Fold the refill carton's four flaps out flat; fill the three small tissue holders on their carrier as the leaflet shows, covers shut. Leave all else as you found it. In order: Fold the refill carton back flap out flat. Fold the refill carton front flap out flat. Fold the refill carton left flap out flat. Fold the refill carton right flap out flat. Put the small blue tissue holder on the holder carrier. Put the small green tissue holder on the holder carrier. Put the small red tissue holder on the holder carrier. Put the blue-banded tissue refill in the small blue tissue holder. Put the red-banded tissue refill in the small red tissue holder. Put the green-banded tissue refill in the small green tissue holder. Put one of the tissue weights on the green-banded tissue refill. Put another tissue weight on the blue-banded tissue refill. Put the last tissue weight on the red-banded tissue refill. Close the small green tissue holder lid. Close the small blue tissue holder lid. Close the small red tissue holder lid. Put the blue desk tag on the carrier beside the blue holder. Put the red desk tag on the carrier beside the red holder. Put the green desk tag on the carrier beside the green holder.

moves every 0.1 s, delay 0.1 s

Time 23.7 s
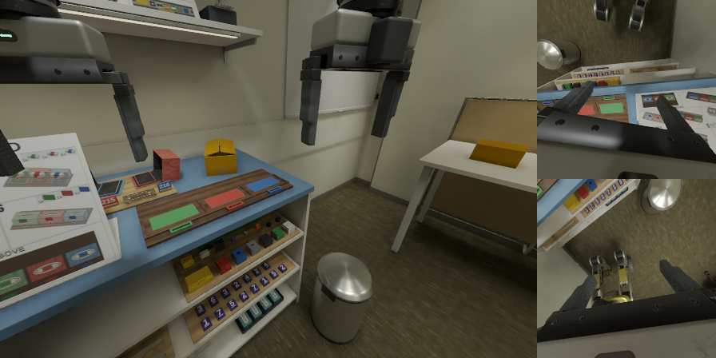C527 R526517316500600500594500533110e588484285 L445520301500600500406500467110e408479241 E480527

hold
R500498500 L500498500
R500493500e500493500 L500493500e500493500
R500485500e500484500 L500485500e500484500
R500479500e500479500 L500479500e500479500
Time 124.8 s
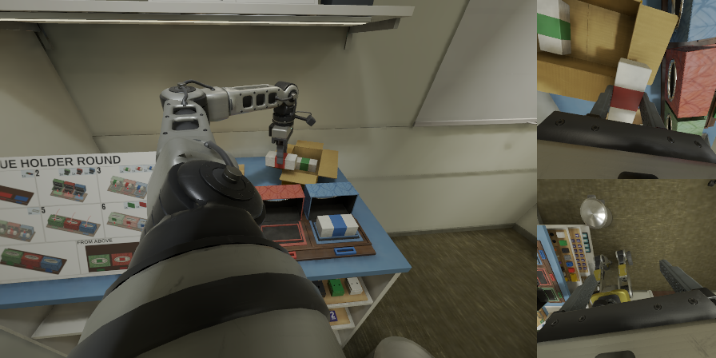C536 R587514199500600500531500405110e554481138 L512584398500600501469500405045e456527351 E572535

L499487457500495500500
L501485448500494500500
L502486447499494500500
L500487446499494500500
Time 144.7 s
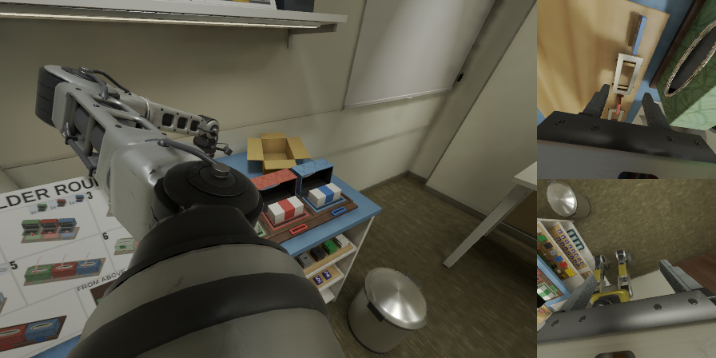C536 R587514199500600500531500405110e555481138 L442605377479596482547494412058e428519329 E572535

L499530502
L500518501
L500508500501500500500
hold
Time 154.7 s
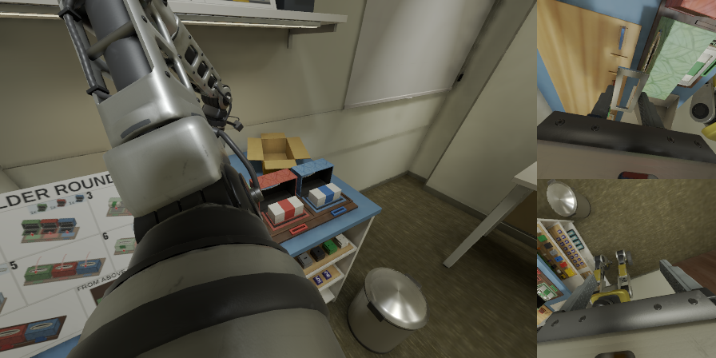C536 R587514199500600500531500405110e555481138 L458579375475596487547500412043e456482328 E572535

L552500511
L553500509
L554500507
L554500506
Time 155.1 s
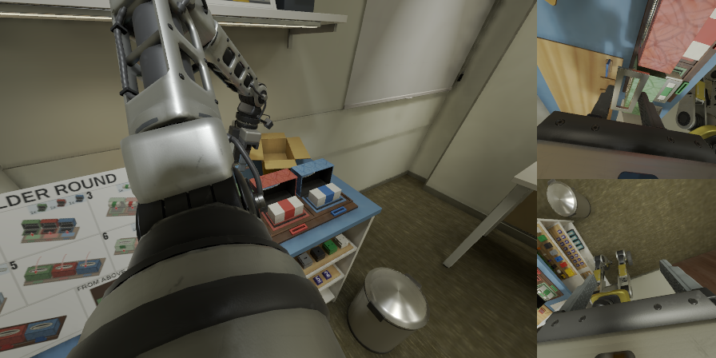C536 R587514199500600500531500405110e555481138 L482579379475596487547500412043e465485336 E572535

L553500504
L553500502
L554500502e530509512
L554500502e533509510
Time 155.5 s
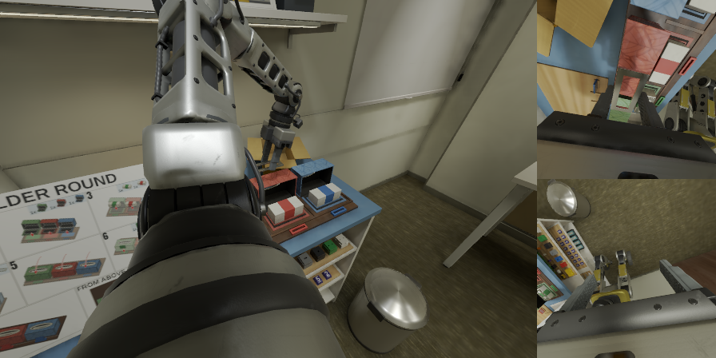C536 R587514199500600500531500405110e555481138 L505579380475596487547500412043e477489342 E572535

L554500501500501499500e535510509
L554500501
L554500501
L553504501
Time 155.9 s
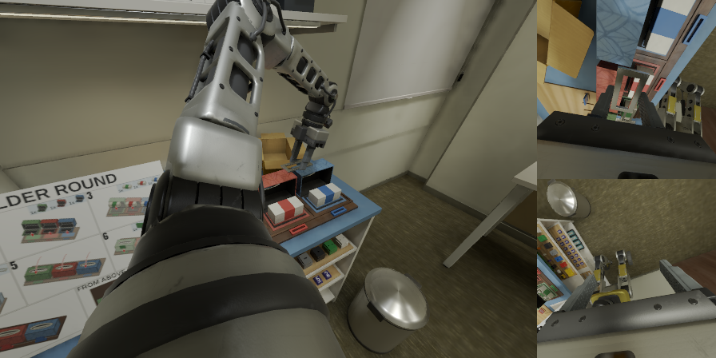C536 R587514199500600500531500405110e555481138 L529579381475596487546500411043e494495345 E572535

L549515500
L542528500
L534539500
L526542499
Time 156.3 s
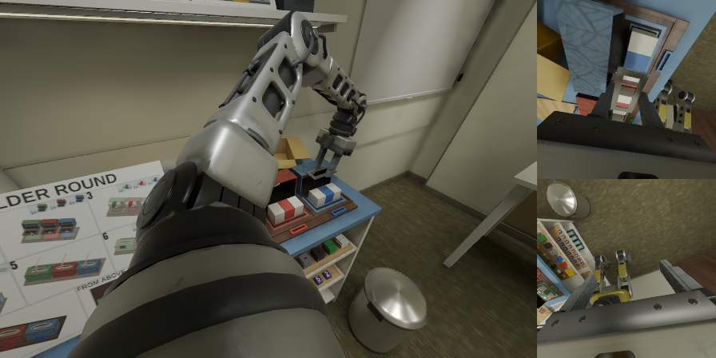C536 R587514199500600500531500405110e555481138 L547590380475596487546500411043e512506346 E572535

L514528499
hold
hold
hold
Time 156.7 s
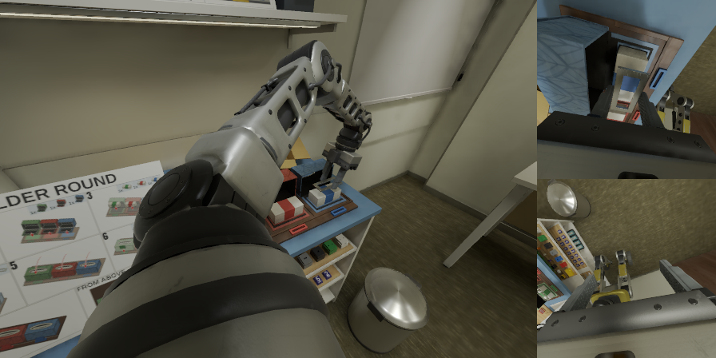C536 R587514199500600500531500405110e555481138 L551597380475596487546500411043e516511346 E572535

L499509502
L498517502
L498516501501501500500
L499510500501501500512
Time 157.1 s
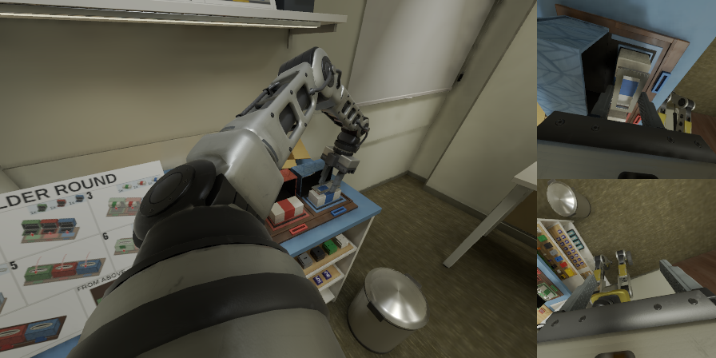C536 R587514199500600500531500405110e555481138 L550603380475596488546500411043e517513346 E572535

L500505499500500500500
hold
L500500500
hold
hold
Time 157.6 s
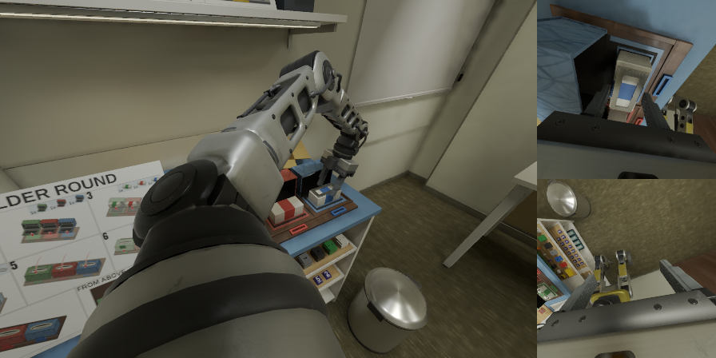C536 R587514199500600500531500405110e555481138 L550604380475596488546500411055e517514346 E572535

hold
R500498500 L500498500
R500492500e500493500 L500492500e501491499
R500484500e500484500 L500484500e501483499
R500478500e500478500 L500477500e500478500
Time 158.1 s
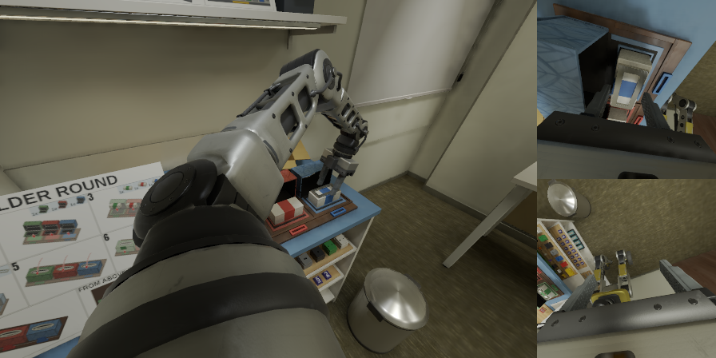C536 R587513199500600500531500405110e555481138 L550603380475596488546500411055e517513346 E572535

R500474500e500477501 L500474500e499475500
R500473500e500477501 L500474500e499475500
R500477500e500478500 L500477500e500477500
R500480500e500478500 L499479500e500479500
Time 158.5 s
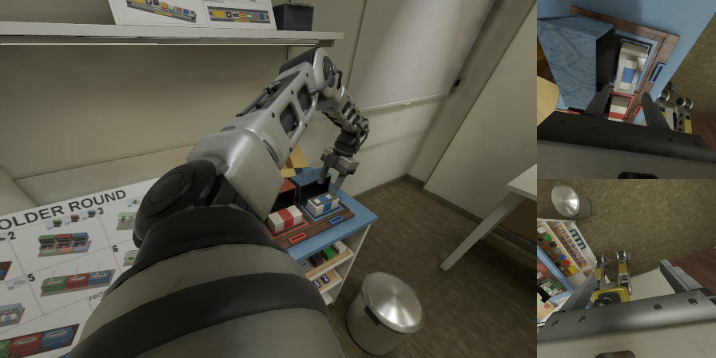C536 R587512199500600500531500405110e555481139 L550602380475596488546500411055e517513346 E572535

R500480500e500479500 L500480500e500479500
R500481500e500480499 L500482500e501481500
R500488500e500484498 L500488500e502486500
hold
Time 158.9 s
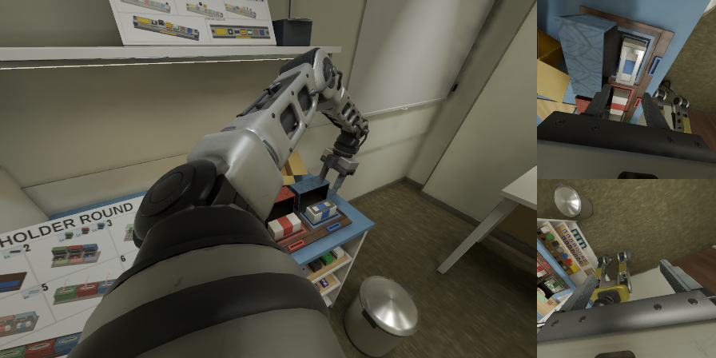C536 R587513199500600500531500405110e555481138 L550603380475596488546500411055e517514346 E572535

hold
hold
hold
hold
B500500503
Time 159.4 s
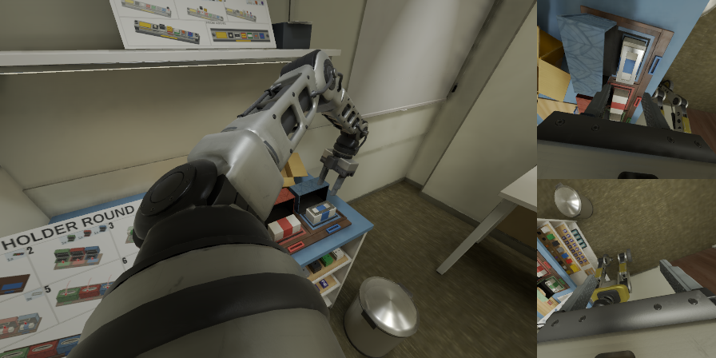C536 R587514199500600500531500405110e555481138 L550603380475596488546500411055e517514346 E572535

B500500516
B500500533
L498501501 B500500547
B500500551
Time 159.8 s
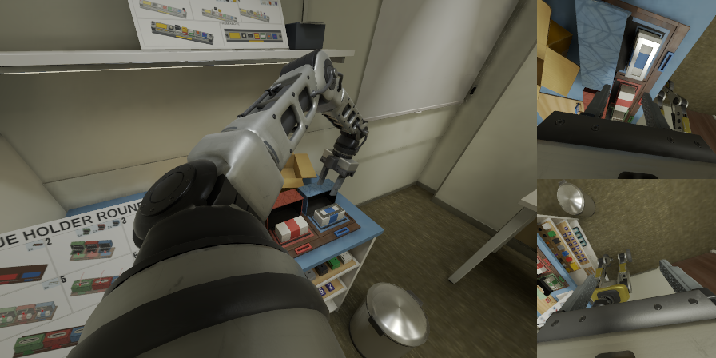C536 R587514199500600500531500405110e555481138 L550603380475596488546500411055e517514346 E572535

R500500501 L499500501 B500500545
B500500530
R500500499 L501499499 B498500514
L502499499 B488500511
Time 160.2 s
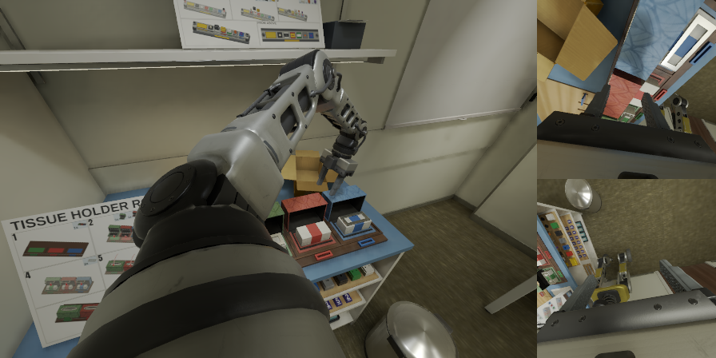C536 R587514199500600500531500405110e555481138 L550604380475596487546500411055e517514346 E572535

B473499522
L497499500 B458499535
B451498542
L498500500 B453498540
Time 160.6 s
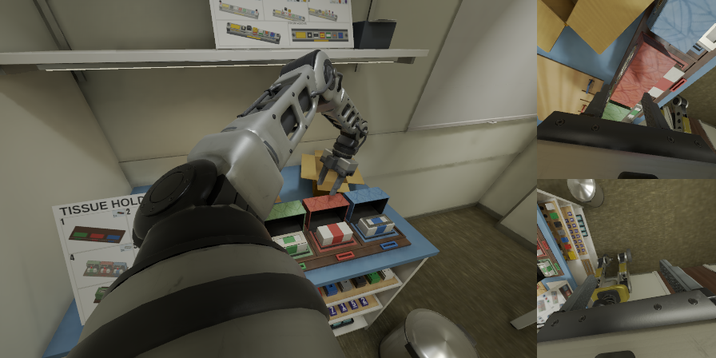C536 R587514199500600500531500405110e555481138 L550603380475596488546500411055e518514346 E572535

B464499532
B480500518
L503501500
hold
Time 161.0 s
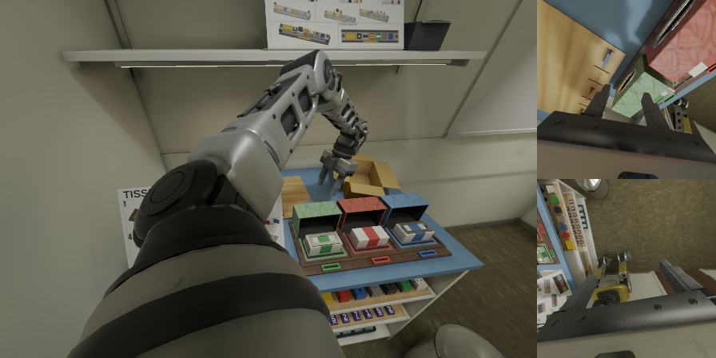C536 R587513199500600500531500405110e555481138 L550603380476596488546500411055e518514346 E572535

hold
hold
hold
hold
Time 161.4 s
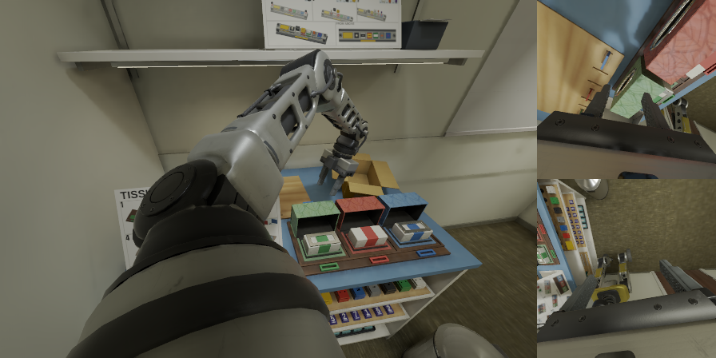C536 R587514199500600500531500405110e555481138 L550603380475596488546500411055e518514346 E572535

hold
L478504504501502499500
L457508507501504497500
L448509507501504496500
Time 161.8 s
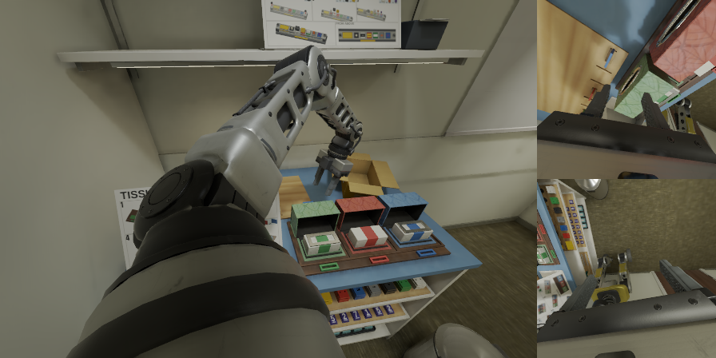C536 R587514199500600500531500405110e555481138 L541605382477597489543500410055e510511348 E572535

L449509507501504497500
L450510506502504497500
L450510506502504497500
L449510504501504497500
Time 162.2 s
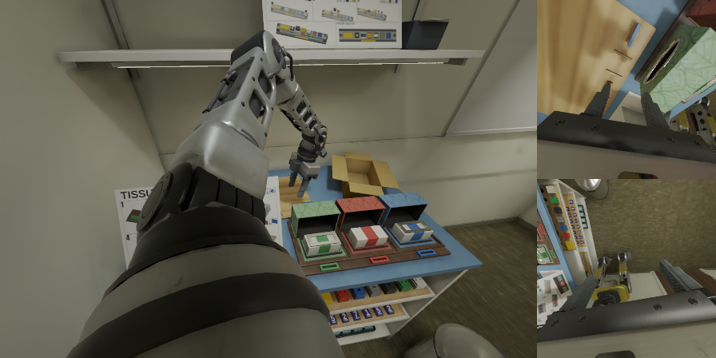C536 R587514199500600500531500405110e555481138 L519609385482598493538501407055e491507352 E572535

L449510503501505497500e466494499
L450510501501505497500e471493496
L450510500501504497500e474493495
L449510498501504497500
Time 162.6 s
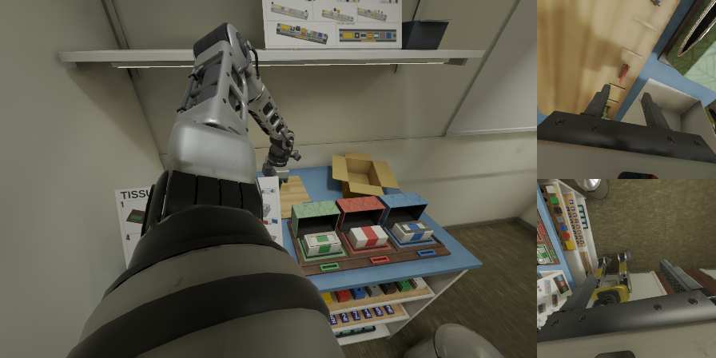C536 R587514199500600500531500405110e555481138 L497614386487599496531500405055e477504350 E572535

L448509497501504497500
L448510495501504497500
L449510494501504497500
L449510493501504497500
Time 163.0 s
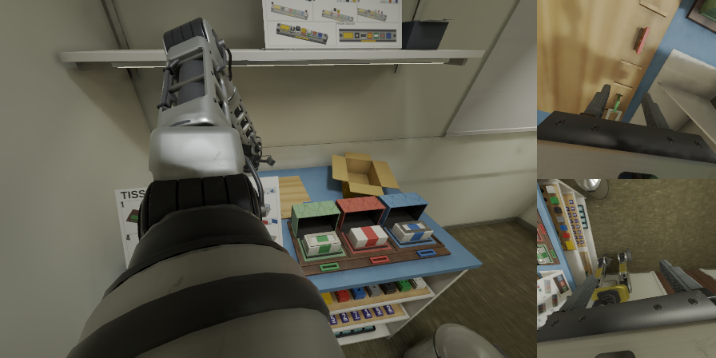C536 R587514199500600500531500405110e555481138 L475618384492600498525500403055e466503348 E572535

L449510491501504497500
L450510489501505497500
L450509489500505497500
L449509489500504497500
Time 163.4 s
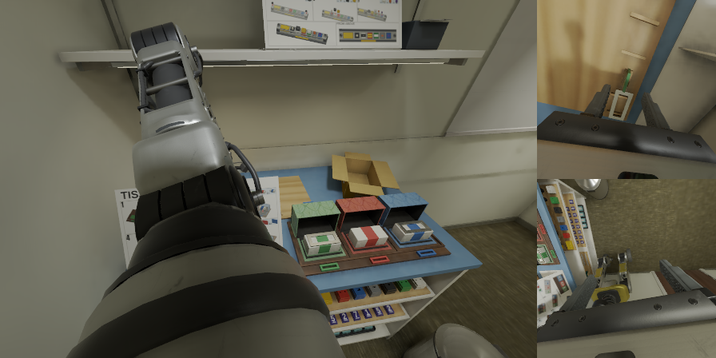C536 R587514199500600500531500405110e555481138 L453623380497600499518500402055e453505344 E572535

L453509489501504498500
L471506492501503499500
L489501497
hold
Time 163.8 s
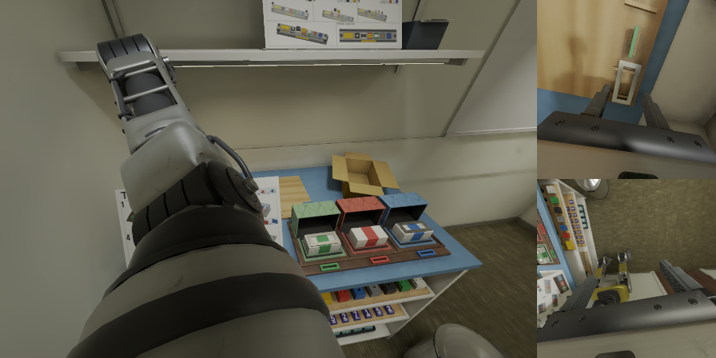C536 R587514199500600500531500405110e555481138 L440625377500600501514501401055e445508341 E572535

hold
L499509501499500500500
L499517502
L500521502
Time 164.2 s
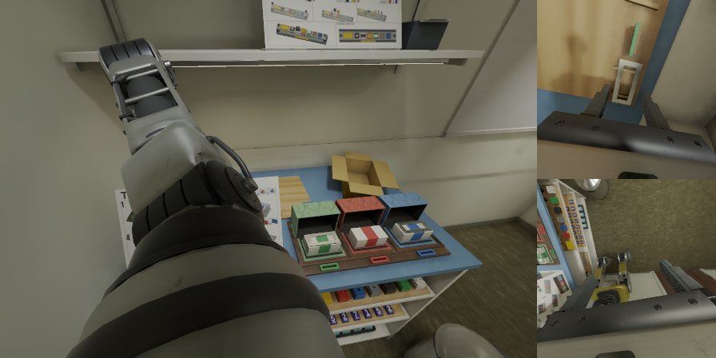C536 R587514199500600500531500405110e555481138 L440629377500600500514500401055e446511342 E572535

L500520501
L500518500
L499514500
L500508500
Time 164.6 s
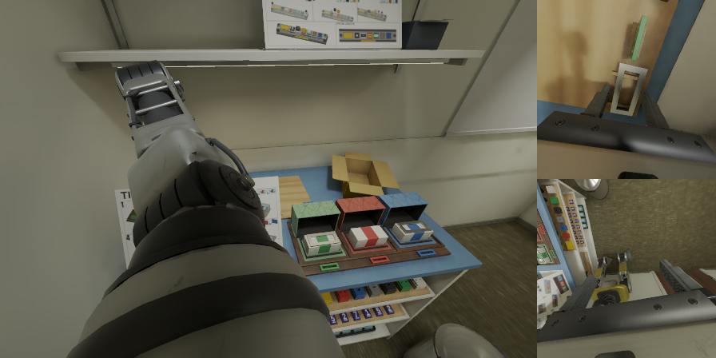C536 R587514199500600500531500405110e555481138 L440637377500600500514500401055e446518344 E572535

hold
hold
L500500500500500500481
hold
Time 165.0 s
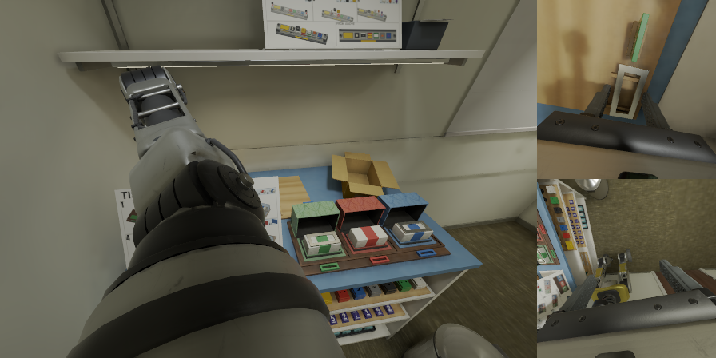C536 R587514199500600500531500405110e555481138 L440637377500600500514500401046e446518345 E572535

hold
hold
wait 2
L500482500500500500490
L500464500
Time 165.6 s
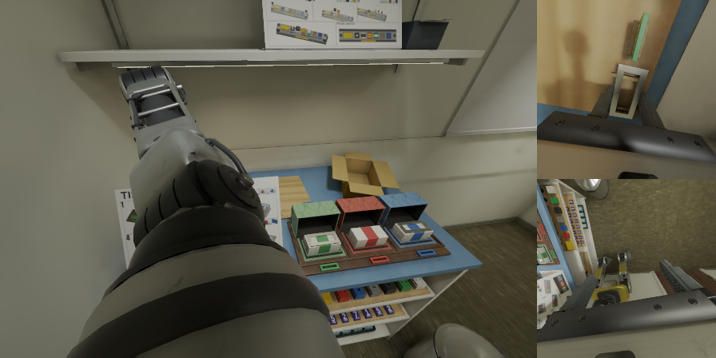C536 R587514199500600500531500405110e555481138 L440635377500600500514500401043e446516344 E572535

L499456499
L500458499
L500459500
L500462500
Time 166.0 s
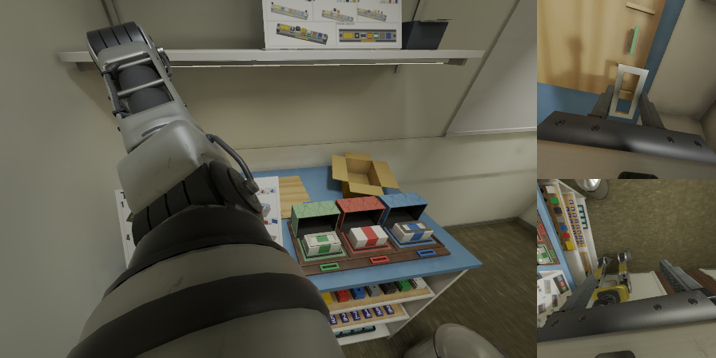C536 R587514199500600500531500405110e555481138 L440616377500600500514500401043e445501337 E572535

L500476500
L500492500
hold
hold
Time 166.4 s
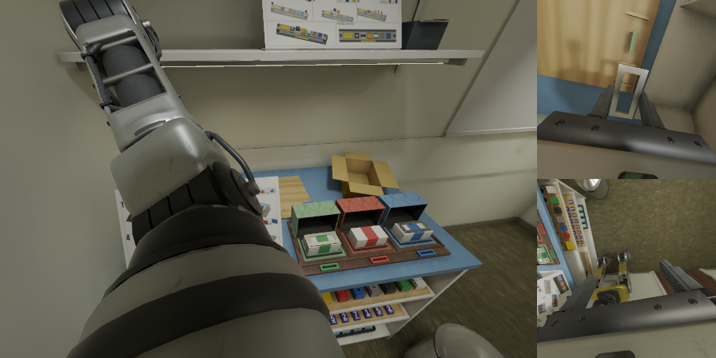C536 R587514199500600500531500405110e555481138 L440610377500600500514500401043e445497334 E572535

L500500500
hold
Le497501498
Le489504494
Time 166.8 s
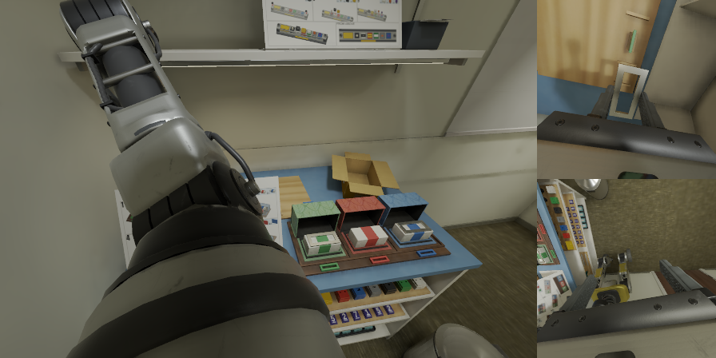C536 R587514199500600500531500405110e555481138 L440610377500600500514500401043e444497334 E572535

Le483506490
Le481508489
Le481510489
Le481512488
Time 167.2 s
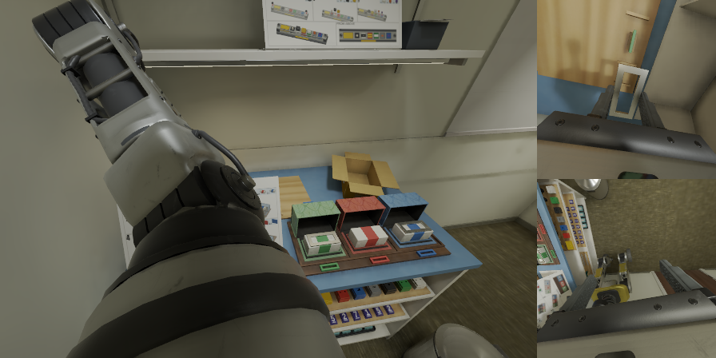C536 R587514199500600500531500405110e555481138 L440610377500600500514500401043e437501330 E572535

Le480515488
Le480516487
Le481517487
Le482519487
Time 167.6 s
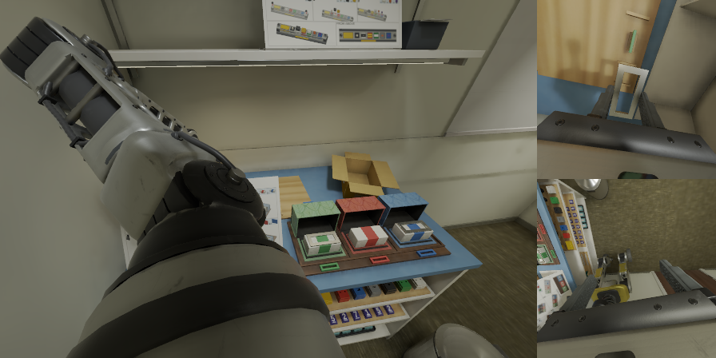C536 R587514199500600500531500405110e555481138 L439610377500600500514500401043e428508324 E572535

Le483522488
Le488516491
hold
hold
